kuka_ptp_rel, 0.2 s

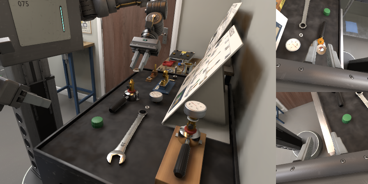R joints 67 62 -56 122 -67 26 -119, 420 -214 103, -7 74 -67, 100 10 0, 46. L joints 110 50 -119 122 -23 12 -95, 484 131 115, 11 -75 -66, -99 -15 -1, 24. Torso joints 767. Camera 845 -392 337, -49 74 -46, 82 57 4

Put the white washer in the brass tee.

R: PTP_REL {A1 0.06, A2 -0.06, A3 0.05, A4 0.26, A5 0.02, A6 -0.14, A7 0.30}
L: PTP_REL {A1 -0.80, A2 0.07, A3 -0.14, A4 -0.12, A5 0.30, A6 -0.39, A7 -0.74}
L: GRIP(20.0)
